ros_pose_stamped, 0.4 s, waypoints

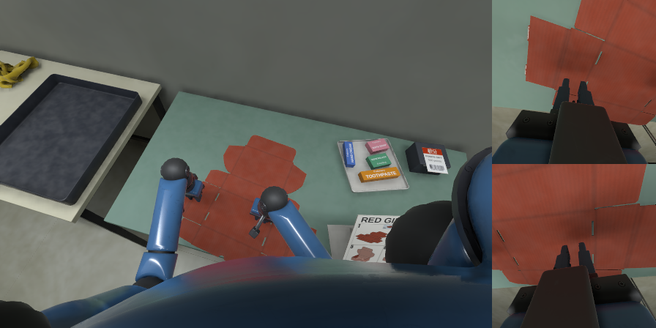R 320 -120 62, 8 8 -99, -53 -84 -11, 20. L 440 104 87, 2 -7 -100, -46 -88 5, 20. Base. Head -12 61. Camera 94 -14 903, 47 -10 -88, -21 -98 0
right_pose: {position: {x: 0.3198, y: -0.1200, z: 0.0623}, orientation: {x: -0.959, y: 0.276, z: -0.028, w: 0.049}}
right_gripper: {position: 0.0202}
left_pose: {position: {x: 0.4404, y: 0.1035, z: 0.0867}, orientation: {x: 0.970, y: -0.239, z: 0.020, w: 0.029}}
left_gripper: {position: 0.0199}
base: {forward: 0.0000, left: 0.0000, turn_left: 0.000}
head: {pan: -0.210, tilt: 1.066}

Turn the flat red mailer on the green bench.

right_pose: {position: {x: 0.2949, y: -0.1217, z: 0.0422}, orientation: {x: -0.951, y: 0.306, z: -0.016, w: 0.047}}
left_pose: {position: {x: 0.4089, y: 0.0371, z: 0.0441}, orientation: {x: 0.950, y: -0.307, z: -0.015, w: 0.047}}
base: {forward: 0.0000, left: 0.0001, turn_left: 0.000}
